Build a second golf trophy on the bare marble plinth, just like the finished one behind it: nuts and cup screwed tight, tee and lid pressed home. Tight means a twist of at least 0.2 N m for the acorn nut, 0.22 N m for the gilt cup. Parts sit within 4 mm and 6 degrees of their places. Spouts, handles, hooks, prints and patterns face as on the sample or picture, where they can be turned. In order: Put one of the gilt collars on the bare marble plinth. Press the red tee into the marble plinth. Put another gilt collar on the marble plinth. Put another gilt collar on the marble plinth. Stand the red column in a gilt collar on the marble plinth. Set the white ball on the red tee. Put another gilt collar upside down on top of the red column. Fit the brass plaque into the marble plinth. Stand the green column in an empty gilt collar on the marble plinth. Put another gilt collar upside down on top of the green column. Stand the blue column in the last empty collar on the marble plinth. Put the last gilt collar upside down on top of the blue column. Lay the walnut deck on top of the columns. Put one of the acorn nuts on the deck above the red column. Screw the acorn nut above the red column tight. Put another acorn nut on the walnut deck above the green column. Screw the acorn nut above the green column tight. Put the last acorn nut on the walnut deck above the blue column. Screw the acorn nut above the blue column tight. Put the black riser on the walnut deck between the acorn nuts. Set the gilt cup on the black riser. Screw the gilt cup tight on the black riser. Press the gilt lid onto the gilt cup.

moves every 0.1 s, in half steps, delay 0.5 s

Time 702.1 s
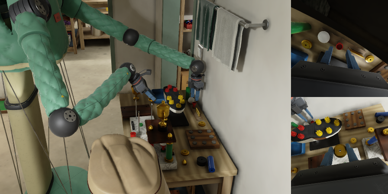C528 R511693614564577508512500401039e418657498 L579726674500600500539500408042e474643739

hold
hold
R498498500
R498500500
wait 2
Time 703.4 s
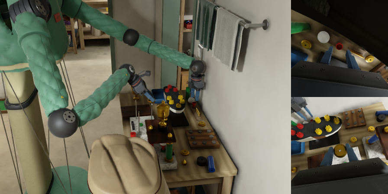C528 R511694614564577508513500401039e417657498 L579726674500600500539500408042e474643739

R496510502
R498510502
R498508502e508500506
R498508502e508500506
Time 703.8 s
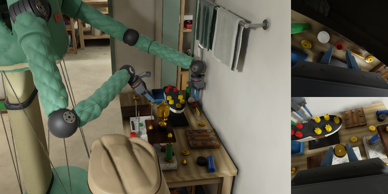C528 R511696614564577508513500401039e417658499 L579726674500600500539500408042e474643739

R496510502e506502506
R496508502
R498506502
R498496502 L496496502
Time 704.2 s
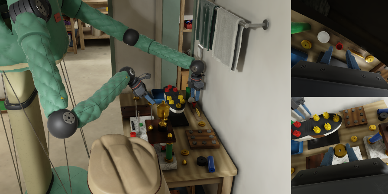C528 R511699614564577508513500401039e416659499 L579726674500600500539500408042e474643739

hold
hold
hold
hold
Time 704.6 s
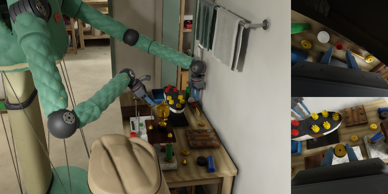C528 R511701614564577508513500401039e416659499 L579726674500600500539500408042e474643739

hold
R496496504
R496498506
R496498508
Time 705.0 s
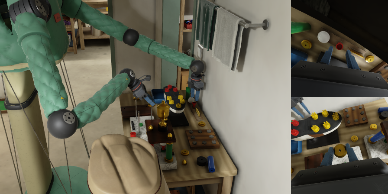C528 R511701614564577508513500401039e416659499 L579726674500600500539500408042e474643740

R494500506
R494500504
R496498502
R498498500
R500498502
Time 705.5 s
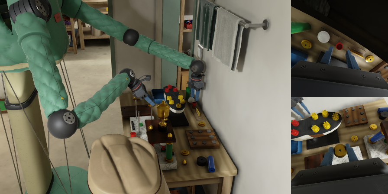C528 R511701614564577507512499401039e416659499 L579726674500600500539500408042e474643740

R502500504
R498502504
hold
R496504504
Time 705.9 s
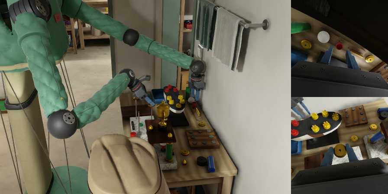C528 R511701614564576508512499401039e416659499 L579726674500600500539500408042e474643740

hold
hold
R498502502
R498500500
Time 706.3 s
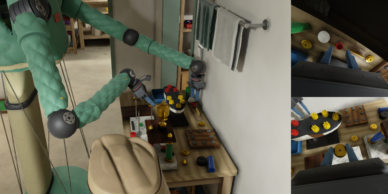C528 R511701614564577508512499401039e416659499 L579726674500600500539500408042e474643740

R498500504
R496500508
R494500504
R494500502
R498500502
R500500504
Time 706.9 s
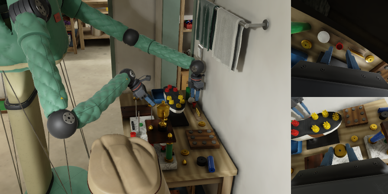C528 R511701614564577508513500401039e416659499 L579726674500600500539500408042e474643739

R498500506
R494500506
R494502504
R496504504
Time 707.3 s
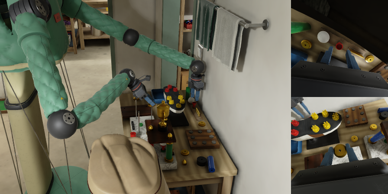C528 R511701614564576508513500401039e416659499 L579726674500600500539500408042e474643740

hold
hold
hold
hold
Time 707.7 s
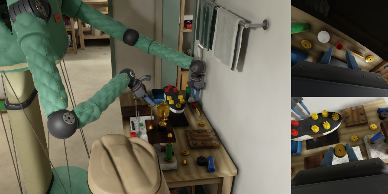C528 R511701614564576507512499401039e416660499 L579726674500600500539500408042e474643739

R498502502
R500500500
R500498502
R500498506
R496498508
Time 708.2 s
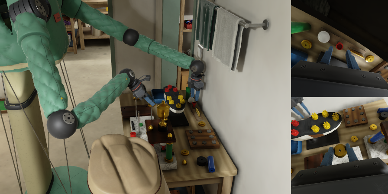C528 R511701614564576507512499401039e416660499 L579726674500600500539500408042e474643739

R494498508
R492498504
R492498502
R496496500
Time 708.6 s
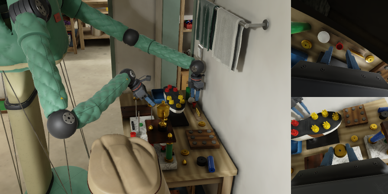C528 R511701614564577508512500401039e416659499 L579726674500600500539500408042e474643739

R500498500
R500498502
R498500504
R496500504
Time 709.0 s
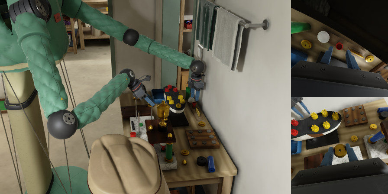C528 R511701614564576507512499401039e416660499 L579726673500600500539500408042e474643740

hold
hold
R496514506 L498510502
R494536506e501510510 L498524502
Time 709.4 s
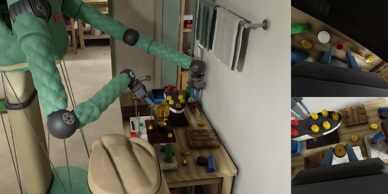C528 R511701614564577508513500401039e415660499 L579726674500600500539500408042e474643740

R494558506e495516512 L498534500
R494574506e491522517 L500532500500500498500
R494582506e489526521 L498524502
R494584506e487528523 L496518504
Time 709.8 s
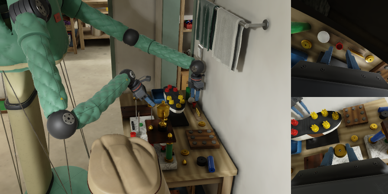C528 R511703614564577507512499401039e415660500 L580727674500600500539500408042e474643739

R494570506e491522521 L496508502
R494556506e495518518 L496504502
R494538506e501514516
R494526506e503510512
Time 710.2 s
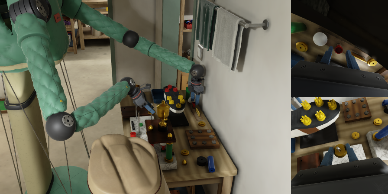C528 R511716614564577507512499401039e413663501 L580734673500600500539500408042e473645736

R496516506
R496508506502500500516 L498496502500498500460
L498496502500498500460
L498496502500500500460
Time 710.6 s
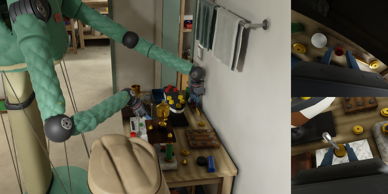C528 R511731614564576507512499401039e410668505 L580737673500600500539500408042e473646735

hold
hold
hold
L496496500500500500466
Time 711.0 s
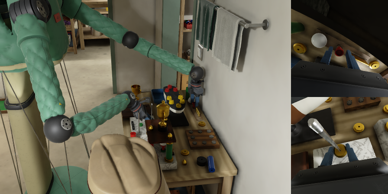C528 R511734614564576507512500401045e409669505 L580736674500600500540500408042e473646735

L496496500
hold
hold
hold
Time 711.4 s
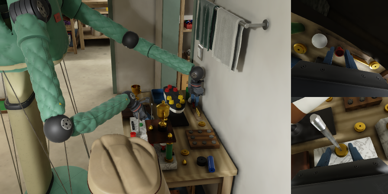C528 R511734615564576508512500401055e409669506 L580736674500600500540500408026e473646734

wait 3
L496496498
hold
hold
L498496502
hold
R494494502 L498492502
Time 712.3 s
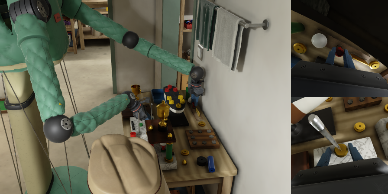C528 R511734614564576508512500401055e409669505 L580736674500600501540501408025e473646734

R482480501 L496476502
R468462498498498502500 L494456504
R452440495498492502500 L485438513
R442428493496488504505e504458458 L471430522
R452428495496486504500 L456424531
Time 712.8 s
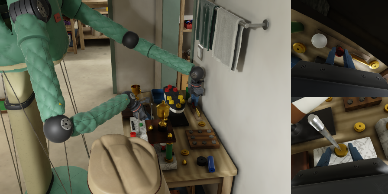C528 R511734614564576508512500401055e409669505 L580736673500600500540500408025e473646734

R474432496496486504500 L444420537e482486575
R504430494496484506500 L436422538e480484575
R529418486496480506500 L434422536e478484571
R547412483496476506500 L430422528e476486564
